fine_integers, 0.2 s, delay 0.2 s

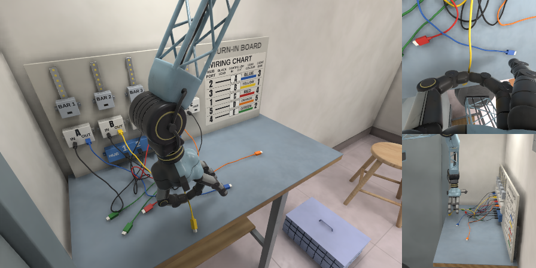R 533 335 69, 13 -17 -98, 13 -97 18, 0, tips 0 -10 159, 30 95 176, 0 7 161, -30 95 176. Camera 146 393 505, 83 -22 -51, -27 -96 -3
53285,33518,6921,29516,2108,1760,0,0,-1043,15927,3034,9465,17627,0,693,16110,-3034,9493,17606

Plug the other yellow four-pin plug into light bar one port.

54380,32307,3784,29297,4078,1684,0,0,1228,14143,3034,9511,17649,0,-2765,13153,-3034,9423,17641
